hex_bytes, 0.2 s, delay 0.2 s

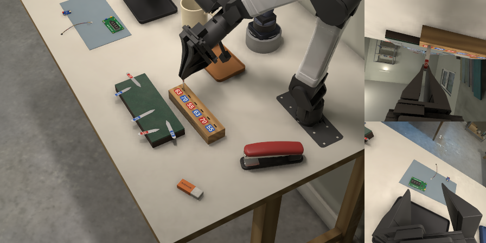R -210 951 1380, -65 62 -44, -76 -47 46, 75. L -35 987 1033, -75 46 -47, 53 0 -85, 8. Camera 1072, -3 75 66, 100 4 0

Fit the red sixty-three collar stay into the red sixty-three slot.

8008008008008008000008167F68267EB7D67DCEF8
